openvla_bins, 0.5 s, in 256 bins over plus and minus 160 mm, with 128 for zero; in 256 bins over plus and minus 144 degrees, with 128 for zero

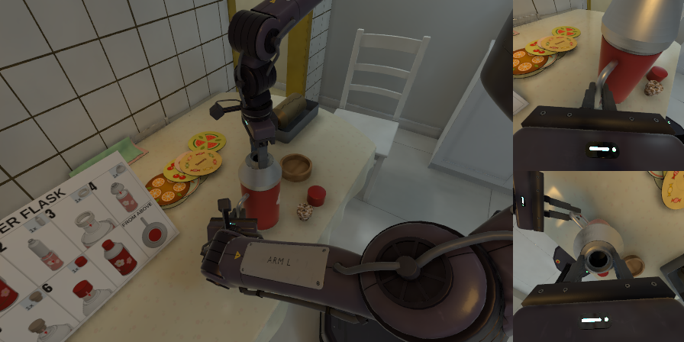R 5 -38 658, 4 72 70, -30 -66 69, 51. L -47 113 694, 7 -27 96, 100 1 -7, 11. Base. Camera 689, -4 -72 -70

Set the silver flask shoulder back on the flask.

129 127 129 130 167 166 95 128 128 128 128 128 128 0 128 128 128
